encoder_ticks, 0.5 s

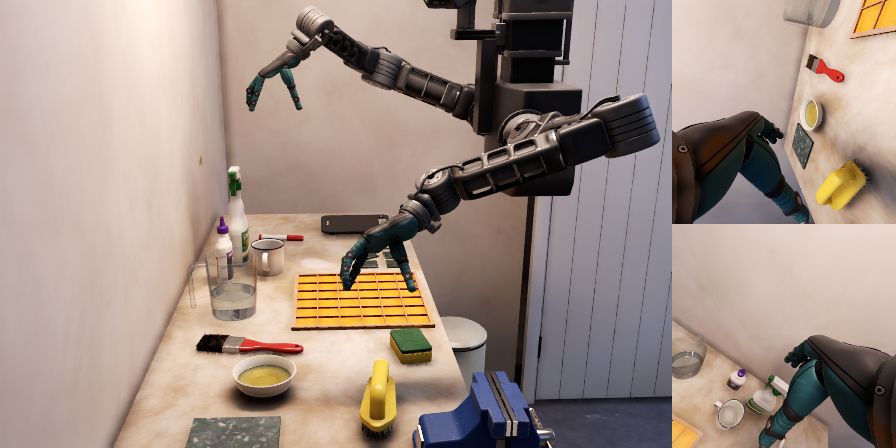R joints 110 9 -78 64 -108 90 -128, 635 18 441, 0 0 -100, 100 4 0, 96, tips 15 -12 123, 21 106 124, 4 106 125, -13 107 122. L joints 42 115 -59 127 32 -47 32, 421 609 199, 10 71 -70, -99 12 -2, 96, tips 15 12 123, 21 -106 124, 4 -106 125, -13 -107 122. Torso joints 627. Camera 524 1801 702, -2 -95 -31, -100 3 -1
3302,2147,1161,2778,816,3068,593,96,15,-12,123,21,106,124,4,106,125,-13,107,122,2526,3354,1372,3488,2411,1517,2407,96,15,12,123,21,-106,124,4,-106,125,-13,-107,122,627

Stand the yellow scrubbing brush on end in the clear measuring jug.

3302,2147,1161,2778,817,3068,593,96,15,-12,123,21,106,124,4,106,125,-13,107,122,2532,3359,1343,3486,2386,1538,2399,96,15,12,123,21,-106,124,4,-106,125,-13,-107,122,628
